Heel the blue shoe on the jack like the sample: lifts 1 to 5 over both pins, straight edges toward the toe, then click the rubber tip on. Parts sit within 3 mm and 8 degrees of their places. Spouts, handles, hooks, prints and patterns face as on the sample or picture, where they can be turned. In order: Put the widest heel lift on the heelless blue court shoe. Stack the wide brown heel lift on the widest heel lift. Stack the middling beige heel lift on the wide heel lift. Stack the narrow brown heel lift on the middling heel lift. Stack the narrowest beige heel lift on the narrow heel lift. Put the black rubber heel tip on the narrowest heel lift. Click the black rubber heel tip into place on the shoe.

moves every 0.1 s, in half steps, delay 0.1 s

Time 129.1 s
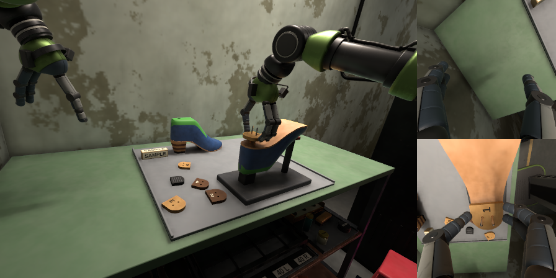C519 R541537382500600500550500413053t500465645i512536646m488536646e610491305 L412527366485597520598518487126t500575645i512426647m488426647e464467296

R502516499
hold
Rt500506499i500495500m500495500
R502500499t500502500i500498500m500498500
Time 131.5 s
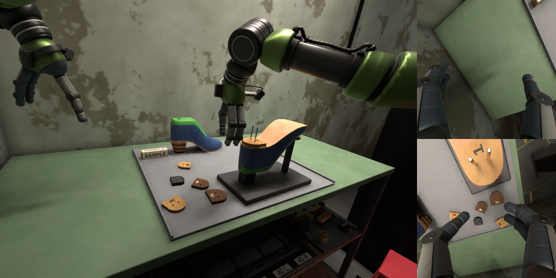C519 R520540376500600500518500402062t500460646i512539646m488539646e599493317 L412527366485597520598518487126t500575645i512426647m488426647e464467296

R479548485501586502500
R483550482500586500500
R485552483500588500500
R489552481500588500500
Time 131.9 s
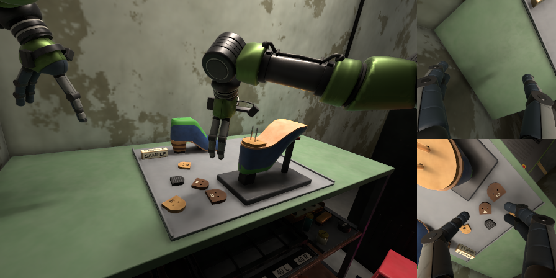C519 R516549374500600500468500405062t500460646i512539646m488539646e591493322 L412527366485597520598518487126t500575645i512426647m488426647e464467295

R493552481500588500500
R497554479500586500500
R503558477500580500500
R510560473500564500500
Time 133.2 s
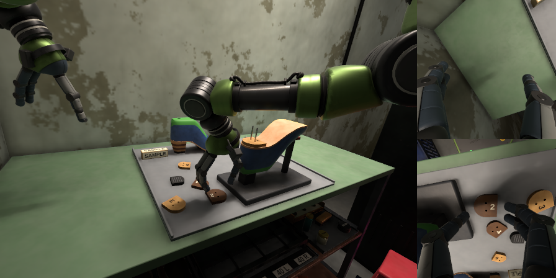C519 R517569366500600500410500457062t500460646i512539646m488539646e579492326 L412527366485597520598518487126t500575645i512426647m488426647e465467295

R505530497
R503534498
R503532498
R502528499499500503500
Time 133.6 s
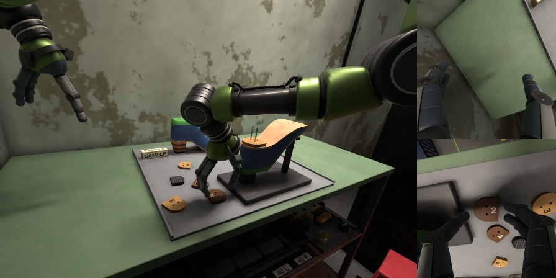C519 R517574365500600500410500457062t500460646i512539646m488539646e578491327 L412527366485597520598518487126t500575645i512426647m488426647e465467295

R502522499
R502518499
Rt500498500
R504508500
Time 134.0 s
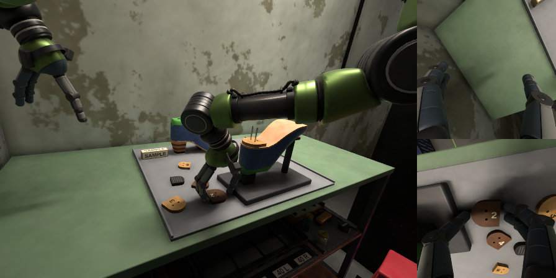C519 R517578365500600500410499457060t500462646i512539646m488539646e577491327 L412527366485597520598518487126t500575645i512426647m488426647e465467295

Rt500497500
R504506500t500504500i500496500m500496500
Rt500505500i500490500m500490500
Rm500495500
Rt500505500i500495500m500495500
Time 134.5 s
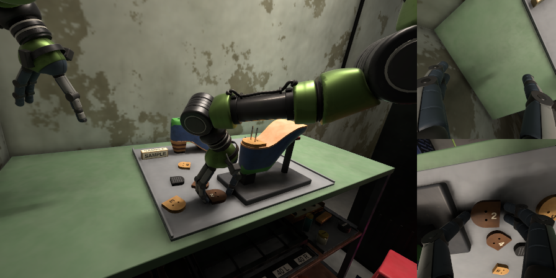C519 R517578365500600500410500457058t500462645i512537646m488537646e576491327 L412527366485597521598518487126t500575645i512426647m488426647e464467296

R503506498500500500500i500495500m500495500
Rt500505500
Rt500500501m500495500
Rt500501500i500499500m500499500
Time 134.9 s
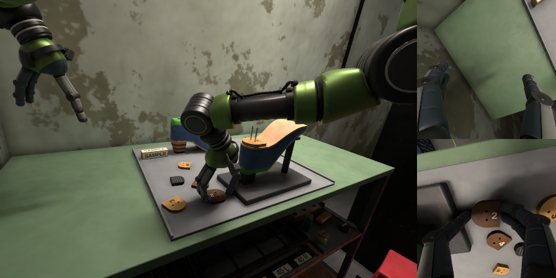C519 R517578365500600500410500457052t500464645i512533647m488534647e576491327 L412527366485597520598518487126t500575645i512426647m488426647e464467296

Rt500504500i500497500m500498500
Rt500508498i500495499m500497499
Rt500510498i500493499m500495499
hold
R504506500t500509499i500492499m500494499
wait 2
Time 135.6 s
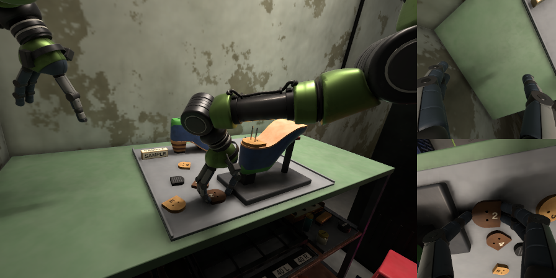C519 R517578365499600500410499457049t500466645i512532646m488532646e576491327 L412527366485597521598518487126t500575645i512426647m488426647e464467296

R504496500
R504482500501502502500
R504452500504512507500
R505426497506528515500
R507422496511548526500
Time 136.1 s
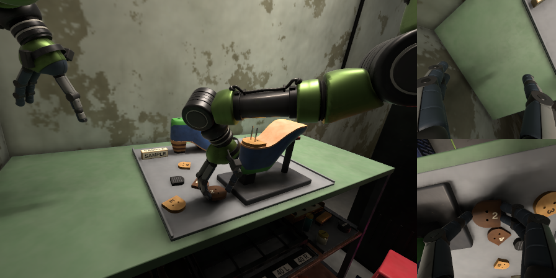C519 R517573366497600501408498461049t500466645i512532646m488532646e578492327 L412528367485597520598518487126t500575645i512426647m488426647e464467296

R510432497512564535500
R511446498508574542500
R509454499505578544500
R509460499500578547500
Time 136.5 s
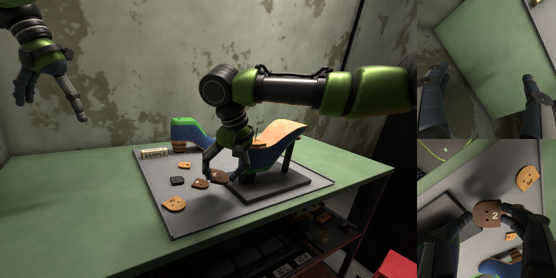C519 R518562365479597512402479497049t500466645i512532646m488532646e589493322 L412527366485597521598518487126t500575645i512426647m488426647e465467295

R509462499495578547500
R511462498488580547500
R511460498482580544500
R511460498476580542500
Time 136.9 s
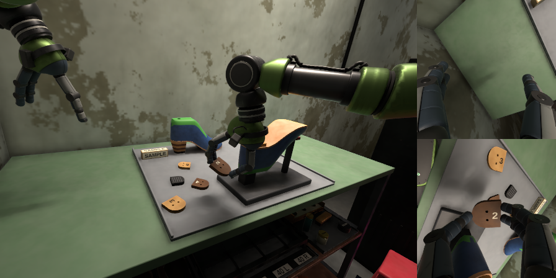C519 R519556365463590522417457536049t500466645i512532646m488532646e600493317 L412527366485597520598518487126t500575645i512426647m488426647e464467296

R510458501470580539500
R510458501465580535500
R511458503461580528500
R513460502458578520500
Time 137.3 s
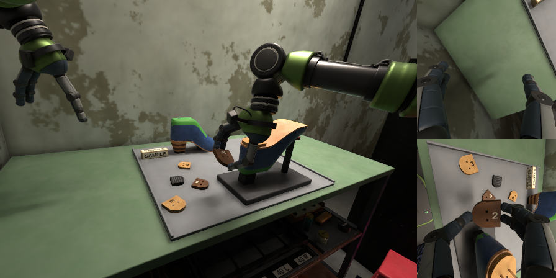C519 R520548366454584529462452579049t500466645i512532646m488532646e607492311 L412527366485597520598518487126t500575645i512426647m488426647e464467296

R511460503454578513500
R513460502453578507500
R513460502453576500500
R514462503456576493500
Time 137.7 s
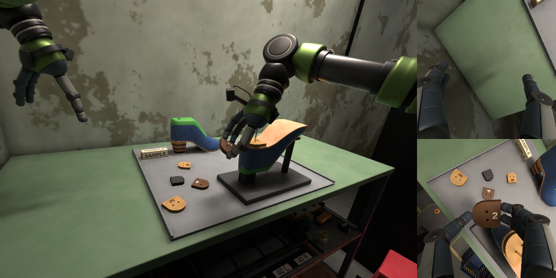C519 R522541366461588526508475597049t500466645i512532646m488532646e607492308 L412527366485597520598518487126t500575645i512426647m488426647e464467296

R512464504458576488500
R515464505460576484500
R516464504460576480500
R519462505464574475500
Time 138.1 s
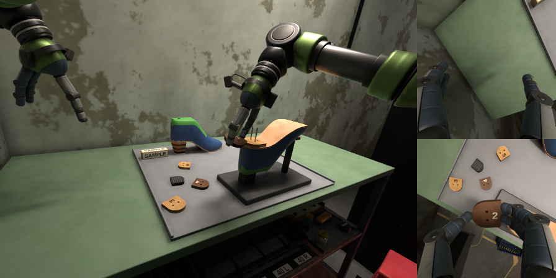C519 R525535367478596517550497587049t500466645i512532646m488532646e604492310 L412527366485597520598518487126t500575645i512426647m488426647e464467296

R523460507467572473500
R534458510476560475500
R541460510482546481500
R537470508490528487500
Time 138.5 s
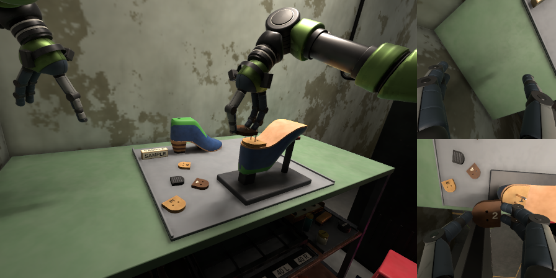C519 R529528369496600504580501560049t500466645i512532646m488532646e601493313 L412527366485597520598518487126t500575645i512426647m488426647e464467296

R528482504
R517492501
hold
hold
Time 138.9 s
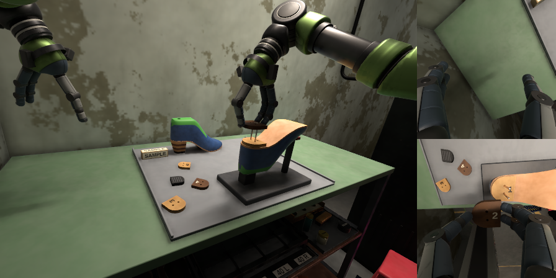C519 R534525369501600501585499553049t500466645i512532646m488532646e600493313 L413527366485597520598518487126t500575645i512426647m488426647e464467296

hold
hold
hold
hold
R501500497
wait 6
R505498509
R510500520
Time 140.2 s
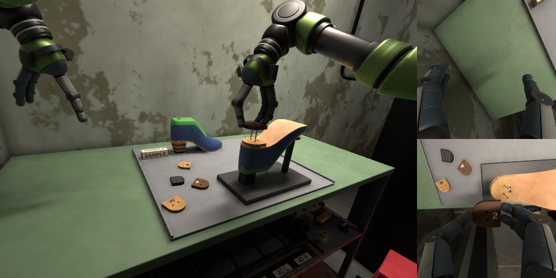C519 R534526369501600501585499553049t500466645i512532646m488532646e600493313 L412527366485597520598518487126t500575645i512426647m488426647e464467296

R517500536
R520502546
R523502549500502500500
R522506545
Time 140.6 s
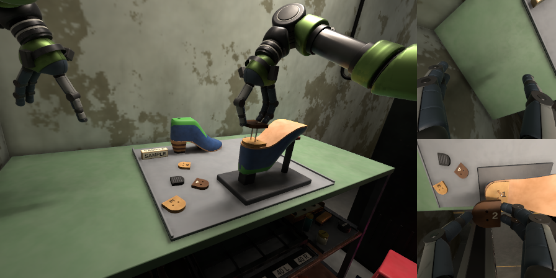C519 R536526375501600501585499553049t500466645i512532646m488532646e598493315 L412527366485597520598518487126t500575645i512426647m488426647e464467296

R517506532
R511506522
R506506510
R505506504
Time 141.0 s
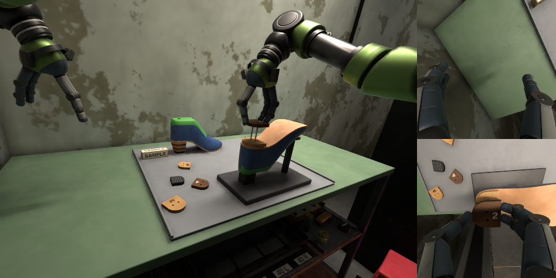C519 R539527381501600500585499552049t500466645i512532646m488532646e596493318 L412527367485597520598518487126t500575645i512426647m488426647e464467296

R503506501
R502506499
R501506497
R501506497
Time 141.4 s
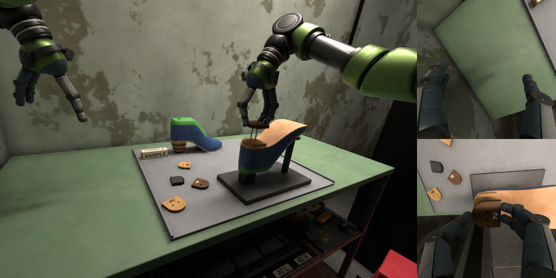C519 R539528382501600500585499552049t500466645i512532646m488532646e596493318 L412527366485597520598518487126t500575645i512426647m488426647e464467295

R501506497
R502504499
R502502499
hold
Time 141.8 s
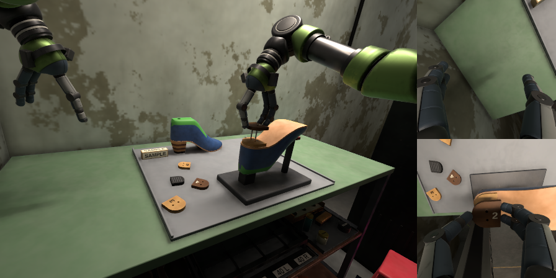C519 R539530382501600500585499552049t500466645i512532646m488532646e596493318 L412527366485597520598518487126t500575645i512426647m488426647e464467296

hold
R501508497
R501516497
R501524497
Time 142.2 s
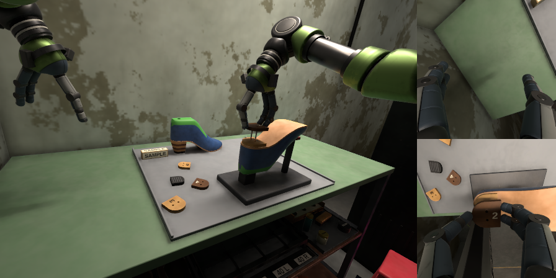C519 R539530382501600501585499552049t500466645i512532646m488532646e596493318 L412527366485597520598518487126t500575645i512426647m488426647e464467296

R502530499
R502532499
R503532498
R502524499501500502500
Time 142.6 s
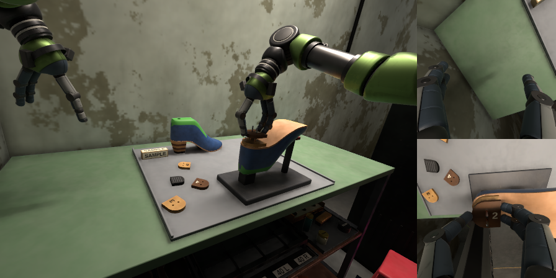C519 R539536382501600500585499552049t500466645i512532646m488532646e597493317 L412527366485597520598518487126t500575645i512426647m488426647e464467296

R502518499
Rt500508499i500491499
R502504499t500506499i500493499m500496500
Rt500502500i500498500m500499500
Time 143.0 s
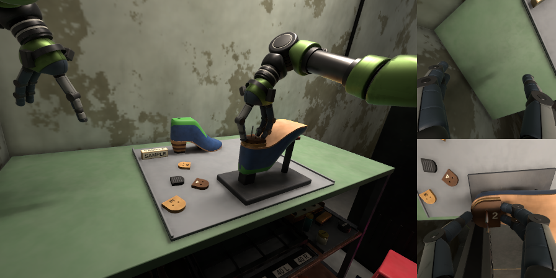C519 R539539382500600501585500552049t500466645i512532647m488532646e597493316 L412527366485597520598518487126t500575645i512426647m488426647e464467296

Rt500499500i500501500m500501500
Rt500498500i500502500m500502500
Rt500497500i500504500m500504500
Rt500496500i500505500m500505500
Rt500496500i500505500m500505500
Rm500504500
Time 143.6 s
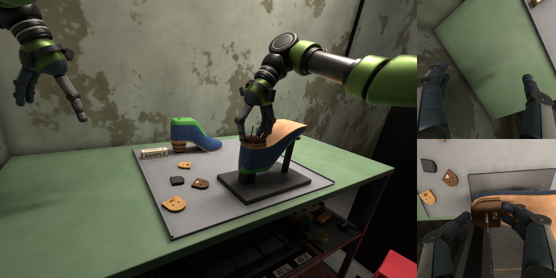C519 R539539382500600501585500552054t500463645i512535647m488534646e597493316 L412527366485597520598518487126t500575645i512426647m488426647e464467296

hold
hold
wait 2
R501488497
R497474495
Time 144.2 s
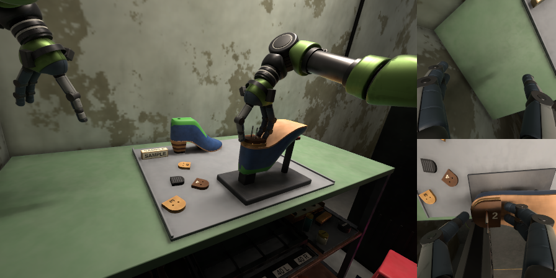C519 R539539382500600501585500552062t500460645i512539647m488539646e597493316 L412527366485597520598518487126t500575645i512426647m488426647e464467296

R480446486
R459426473
R425428456
R401448440502500503500
